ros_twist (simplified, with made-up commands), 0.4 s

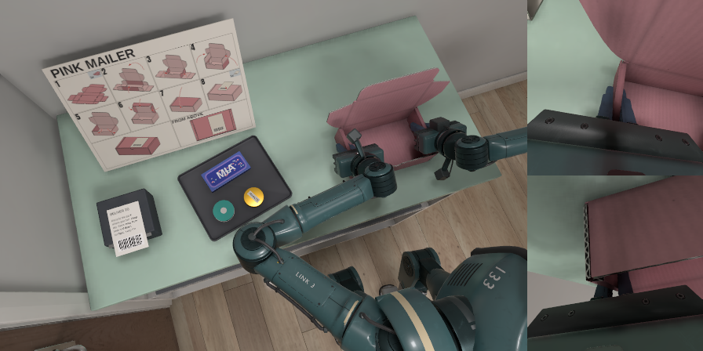R 499 -82 36, 67 2 -74, -3 100 0, 10. L 493 127 29, 68 3 -74, 3 -100 -1, 9. Base. Camera 188 422 958, 29 -7 -95, -25 -97 0

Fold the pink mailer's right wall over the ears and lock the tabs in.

right_twist: {linear: {x: 0.000, y: -0.003, z: -0.012}, angular: {x: 0.00, y: 0.00, z: 0.00}}
right_gripper: {position: 0.009}
left_twist: {linear: {x: 0.000, y: 0.000, z: 0.000}, angular: {x: 0.00, y: 0.00, z: 0.00}}
left_gripper: {position: 0.000}
cmd_vel: {linear: {x: 0.000, y: 0.000}, angular: {z: 0.000}}
